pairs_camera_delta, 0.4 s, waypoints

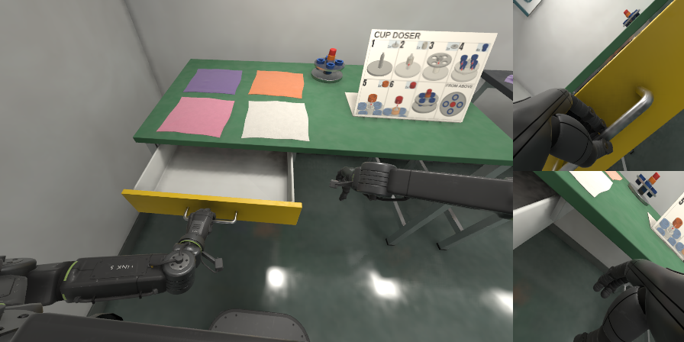R 268 57 632, 0 64 77, 19 -75 63, 54, tips 13 6 105, 20 73 105, 5 73 105, -9 34 55, -18 33 50. L -140 155 624, 4 17 98, -8 98 -17, 1, tips 13 -31 104, 18 -45 105, 4 -45 105, -10 -47 102, -24 -45 92. Base. Head 5 50. Camera 1339, 0 -64 -77

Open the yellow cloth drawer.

R: position x=+0 y=-1 z=-1 grip=+1 thumb thumb_x=+0 thumb_y=+0 thumb_z=+0 index index_x=+0 index_y=+1 index_z=+0 middle middle_x=+0 middle_y=+0 middle_z=+0 little little_x=+0 little_y=+0 little_z=+0 | L: position x=-2 y=+9 z=-10 rotation rx=-0.4 ry=-0.2 rz=-0.2 grip=-1 thumb thumb_x=+4 thumb_y=-34 thumb_z=-19 index index_x=-2 index_y=+17 index_z=-8 middle middle_x=+0 middle_y=+7 middle_z=-4 ring ring_x=+1 ring_y=+4 ring_z=-2 little little_x=+2 little_y=+5 little_z=-1 | base forward=+0 left=+0 turn_left=+0.0 | head pan=+0.5 tilt=-0.1
